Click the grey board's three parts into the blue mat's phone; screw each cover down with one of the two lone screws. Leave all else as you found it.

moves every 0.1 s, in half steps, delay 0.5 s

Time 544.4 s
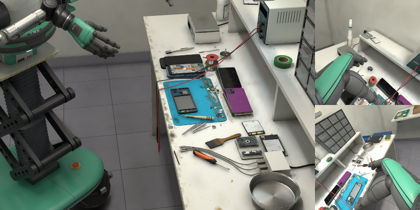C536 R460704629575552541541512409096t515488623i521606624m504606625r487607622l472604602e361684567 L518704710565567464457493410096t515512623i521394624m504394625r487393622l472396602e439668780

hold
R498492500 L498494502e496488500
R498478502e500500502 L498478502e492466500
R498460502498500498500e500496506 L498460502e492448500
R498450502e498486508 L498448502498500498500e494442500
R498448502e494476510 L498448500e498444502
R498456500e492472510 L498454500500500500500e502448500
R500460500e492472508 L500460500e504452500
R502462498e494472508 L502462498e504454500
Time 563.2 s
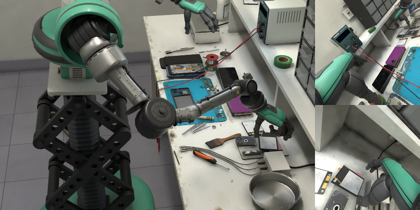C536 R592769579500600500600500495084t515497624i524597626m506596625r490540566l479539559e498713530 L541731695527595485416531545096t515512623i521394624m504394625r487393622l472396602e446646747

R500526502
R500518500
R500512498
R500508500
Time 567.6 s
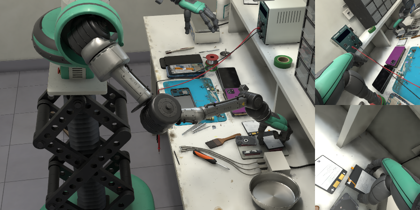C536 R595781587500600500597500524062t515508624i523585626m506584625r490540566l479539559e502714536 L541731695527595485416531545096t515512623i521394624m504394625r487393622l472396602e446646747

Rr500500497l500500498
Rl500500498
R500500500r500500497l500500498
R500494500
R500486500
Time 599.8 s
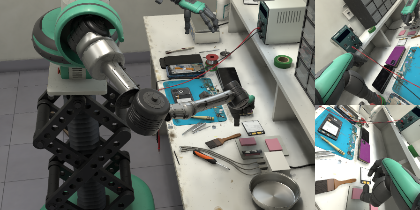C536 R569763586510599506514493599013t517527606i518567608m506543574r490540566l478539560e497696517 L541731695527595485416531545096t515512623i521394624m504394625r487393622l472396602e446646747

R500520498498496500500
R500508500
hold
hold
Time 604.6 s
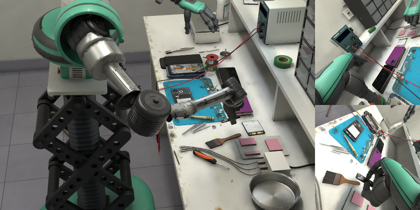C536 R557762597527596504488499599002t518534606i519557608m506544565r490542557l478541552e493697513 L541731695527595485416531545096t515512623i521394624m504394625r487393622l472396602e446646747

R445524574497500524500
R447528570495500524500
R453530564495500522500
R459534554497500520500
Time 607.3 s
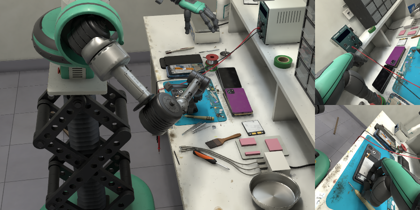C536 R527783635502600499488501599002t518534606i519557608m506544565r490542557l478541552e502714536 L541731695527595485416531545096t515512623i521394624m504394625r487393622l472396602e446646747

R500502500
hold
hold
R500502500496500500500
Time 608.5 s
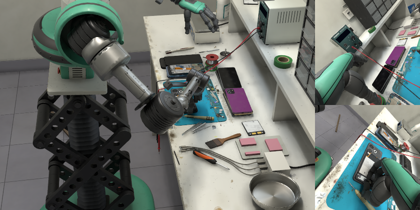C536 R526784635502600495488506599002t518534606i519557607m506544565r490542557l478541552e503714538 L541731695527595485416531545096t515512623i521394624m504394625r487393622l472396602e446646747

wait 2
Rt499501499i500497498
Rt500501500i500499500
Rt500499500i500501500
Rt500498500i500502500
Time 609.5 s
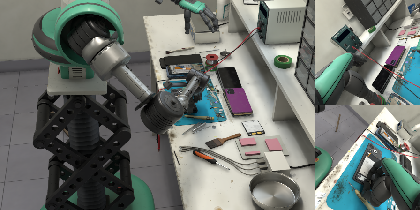C536 R526783635502600495488506599002t518533607i519557607m506544565r490542557l478541552e503714538 L541731695527595485416531545096t515512623i521394624m504394625r487393622l472396602e446646747

Ri499508501m500500506r500498506
Ri499506501m500500506l501498505
Ri499505501m500500505r500500504
Rr500500502
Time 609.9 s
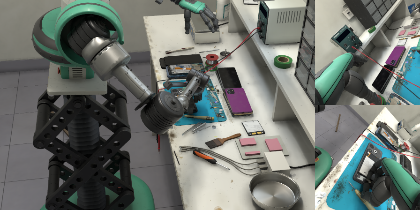C536 R526784635502600494488506599007t518530606i519559607m506544565r490542557l478541552e503714537 L541731695527595485416531545096t515512623i521394624m504394625r487393622l472396602e446646747

Ri499503502r500500502l500500502
Ri499501502r500500502
Rr500500502
hold
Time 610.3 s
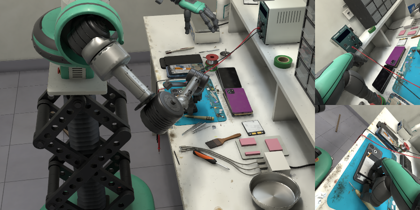C536 R526783635502600495488506599012t518528606i518566607m506544571r490540563l478540557e503714537 L541731695527595485416531545096t515512623i521394624m504394625r487393622l472396602e446646747

R502498500i500500501e506494500
R500494500498504500500t499496500i499505501
R500496498500526498500t499493501i499508501
R498498498502554498500t499494500i499505499
R498500496504576498500i500501499
R498500496504588498500
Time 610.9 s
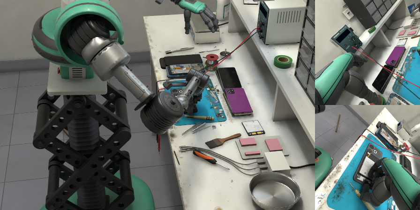C536 R526783635502600495488506599012t518528606i517567608m506544574r490540566l478539559e503713537 L541731695527595485416531545096t515512623i521394624m504394625r487393622l472396602e446646747

R498500496504594498500
R498500496504594498500
R498500496504594496500
R498502496504594496500
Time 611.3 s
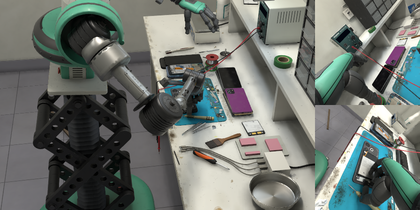C536 R526783634501600494515505599021t517522607i516573608m506544574r490540566l478539559e498716534 L541731695526595485416531545096t515512623i521394624m504394625r487393622l472396602e446646747

R498500498502582498500
R498500498502562498500
R498500498500534498500
R500502498498512500500
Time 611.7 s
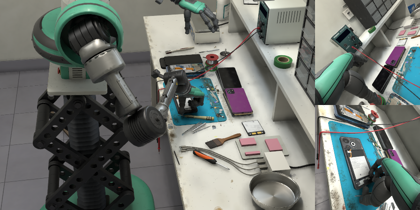C536 R526783634499600497574502567021t517522606i517572608m506544574r490540566l478539559e485728537 L541731695527595485416531545096t515512623i521394624m504394625r487393622l472396602e446646747

hold
R500500500
hold
hold
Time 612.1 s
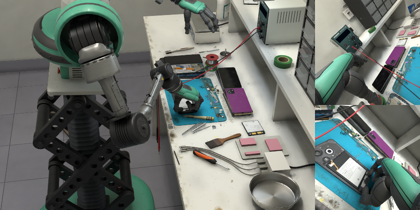C536 R526782633500600501598500520021t517522606i517572608m506544574r490540566l478539559e477735545 L541731695527595485416531545096t515512623i521394624m504394625r487393622l472396602e446646747

hold
R500502500
R500506500
R500506500
R498506500
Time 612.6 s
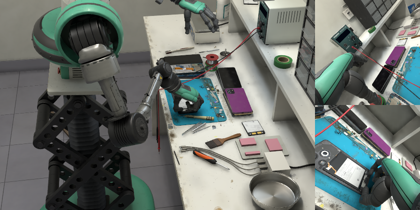C536 R526783633500600500598500518021t517522606i517572608m506544574r490540566l478539559e478735546 L541731695527595485416531545096t515512623i521394624m504394625r487393622l472396602e446646747

R498504500500502500500
hold
R500504500500504500500
Rt501500500
R498502500500504502500
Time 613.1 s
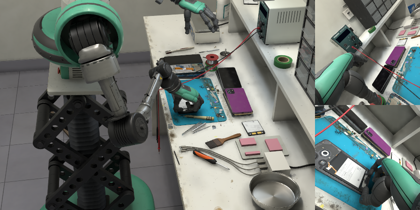C536 R526783633500600500598500518021t516522606i517572607m506544574r490540566l478539559e477735546 L541731695527595485416531545096t515512623i521394624m504394625r487393622l472396602e446646747

Ri500500501
hold
Rt500500501
hold
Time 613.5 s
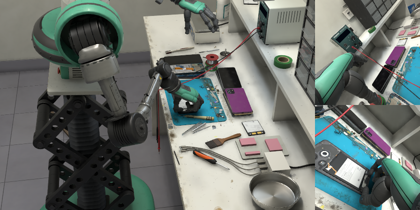C536 R526783633501600500599499516021t516522606i517572607m506544574r490540566l478539559e477736546 L541731695527595485416531545096t515512623i521394624m504394625r487393622l472396602e446646747

hold
R500496500
R498494500
R500496500500496500500
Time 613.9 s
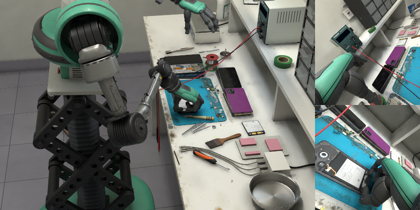C536 R526783633500600500599500515021t517522606i517572608m506544574r490540566l478539559e477736547 L541731695527595485416531545096t515512623i521394624m504394625r487393622l472396602e446646747

R502498500500492500500
Rt500500499i500500499
hold
hold
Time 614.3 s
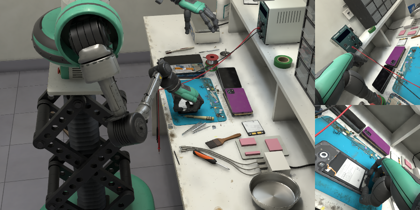C536 R526783633500600500599500515021t517522607i517572608m506544574r490540566l478539559e477736547 L541731695527595485416531545096t515512623i521394624m504394625r487393622l472396602e446646747

R500502500
R500508500500498500500
R500510500
R500506500
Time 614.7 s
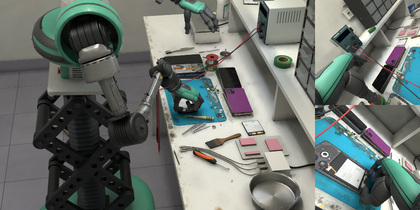C536 R526782633500600500598500518021t517522606i517571607m506544574r490540566l478539559e478735546 L541731695527595485416531545096t515512623i521394624m504394625r487393622l472396602e446646747

hold
R498504500500502500500t500500501i500501501
hold
R500502500500502500500
Ri500501502
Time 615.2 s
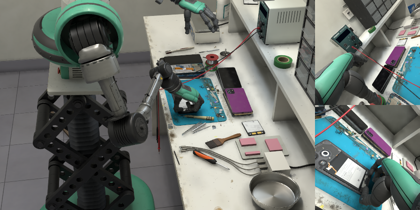C536 R526783634500600500598500519020t517522606i517571607m506544574r490540566l478539559e477735546 L541731695527595485416531545096t515512623i521394624m504394625r487393622l472396602e446646747

R500502500500502500500
hold
Ri499501501
hold
hold
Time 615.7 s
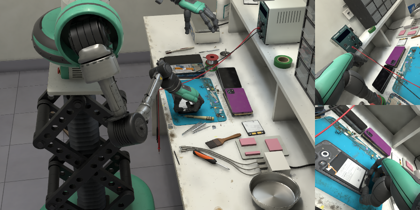C536 R526783634500600500598500518020t517522606i517571607m506544574r490540566l478539559e477736546 L541731695527595485416531545096t515512623i521394624m504394625r487393622l472396602e446646747

hold
R498504498498502500500
Rt500499501
R498504498500504502500i500502501
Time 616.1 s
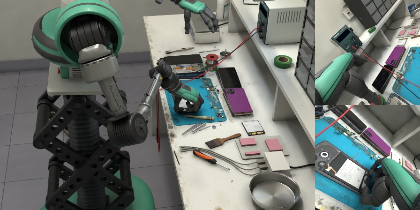C536 R526783634500600501599500517020t517522606i517571608m506544574r490540566l478539559e477736546 L541731695527595485416531545096t515512623i521394624m504394625r487393622l472396602e446646747

hold
Ri499502500
hold
hold
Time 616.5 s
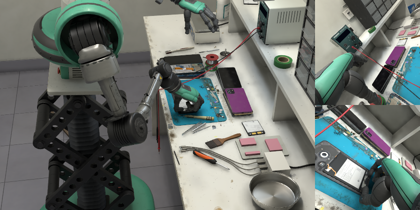C536 R526783634501600500599499516020t517523606i517571608m506544574r490540566l478539559e477736547 L541731695527595485416531545096t515512623i521394624m504394625r487393622l472396602e446646747

hold
Rt499499500
hold
hold
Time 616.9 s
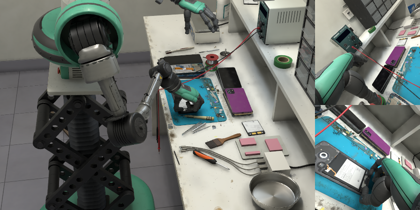C536 R526783634500600500599500515020t517522607i517572607m506544574r490540566l478539559e477736547 L541731695527595485416531545096t515512623i521394624m504394625r487393622l472396602e446646747

Ri499501501
hold
Rt500499500
R500504500
R500508498t501498500
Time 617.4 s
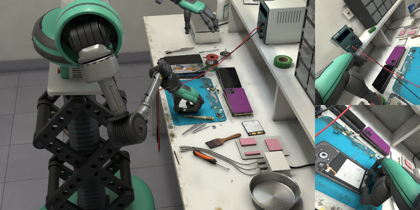C536 R526783634500600500599500515021t516522606i517572607m506544574r490540566l478539559e477736547 L541731695527595485416531545096t515512623i521394624m504394625r487393622l472396602e446646747

hold
R498508498t501499501
hold
hold
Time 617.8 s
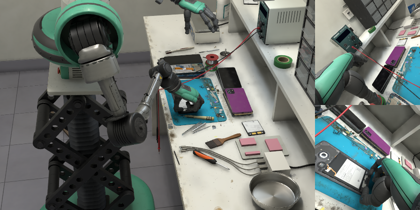C536 R526783634500600500599500515021t516522606i517572607m506544574r490540566l478539559e477736547 L541731695527595485416531545096t515512623i521394624m504394625r487393622l472396602e446646747

R498512498i499502502
R498514498
R498516498
R498520498t500500501
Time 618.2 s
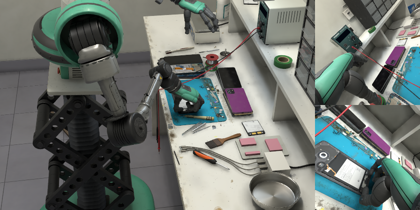C536 R526783634500600501599500515021t517521606i517571607m506544574r490540566l478539559e477736547 L541731695527595485416531545096t515512623i521394624m504394625r487393622l472396602e446646747

Rt501500501
hold
Rt501500502i499502503
hold
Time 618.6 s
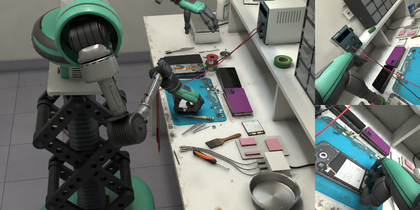C536 R526783634501600501599499515021t517521606i517571607m506544574r490540566l478539559e477736547 L540731695527595485416531545096t515512623i521394624m504394625r487393622l472396602e446646747

hold
R498508498
R498498500498498502500t501501502
R498488510
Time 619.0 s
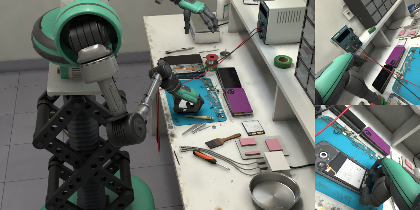C536 R526784634501600501599499515021t516522606i517572607m506544574r490540566l478539559e477736547 L540731695527595485416531545096t515512623i521394624m504394625r487393622l472396602e446646747

R495480524498498500500t500501500i499502502
R490484540t500500499i500500499
R488494549500496500500i500499498
R490498550i501498498
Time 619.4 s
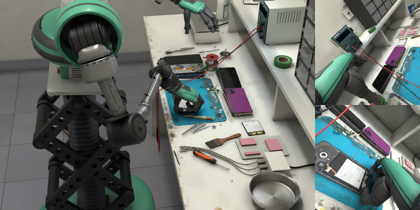C536 R526783634500600500599500515021t517522607i517572608m506544574r490540566l478539559e477736547 L541731695527595485416531545096t515512623i521394624m504394625r487393622l472396602e446646747

R494502540500498500500t499500499
R495508524500498500500
R497510512
R498508502
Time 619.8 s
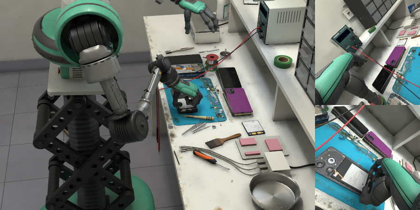C536 R524780641500600500598500517021t517523607i516573609m506544574r490540566l478539559e478738554 L541731695527595485416531545096t515512623i521394624m504394625r487393622l472396602e446646747

R500502500e506498496
hold
hold
R502502502
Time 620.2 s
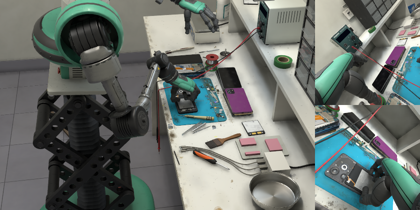C536 R523782647500600500598500519020t516523606i517572608m506544574r490540566l478539559e478738559 L541731695527595485416531545096t515512623i521394624m504394625r487393622l472396602e446646747

R504504502
R504506502
R502508500
R500510500
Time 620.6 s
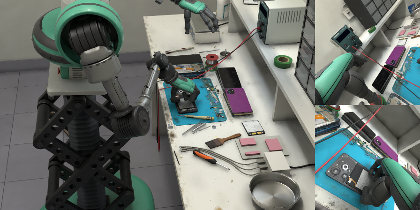C536 R523782647500600500598500519020t516523606i517572608m506544574r490540566l478539559e479738559 L541731695527595485416531545096t515512623i521394624m504394625r487393622l472396602e446646747

R498514500
Ri499501501
Rt501500501
Ri499501501
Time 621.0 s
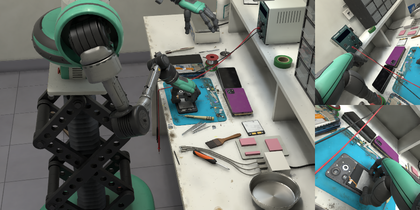C536 R524783648500600500598500519020t516522606i517571607m506544574r490540566l478539559e479738559 L541731695527595485416531545096t515512623i521394624m504394625r487393622l472396602e446646747

Ri499502502
hold
hold
R498516498t501499502
